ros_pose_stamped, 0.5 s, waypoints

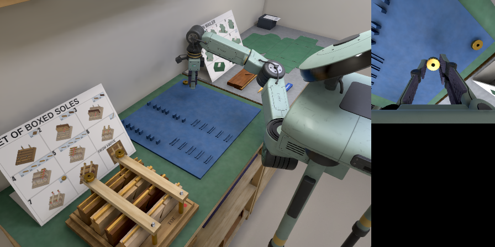R 752 -213 98, 1 -1 -100, 59 -80 1, 28. Base. Camera 92 779 831, 44 -63 -64, -80 -59 3
pose: {position: {x: 0.7518, y: -0.2127, z: 0.0977}, orientation: {x: 0.950, y: 0.313, z: 0.003, w: 0.006}}
gripper: {position: 0.0283}
base: {forward: 0.0000, left: 0.0000, turn_left: 0.000}

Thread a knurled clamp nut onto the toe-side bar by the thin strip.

pose: {position: {x: 0.6844, y: -0.1080, z: 0.1168}, orientation: {x: 0.871, y: 0.491, z: -0.001, w: 0.000}}
gripper: {position: 0.0185}
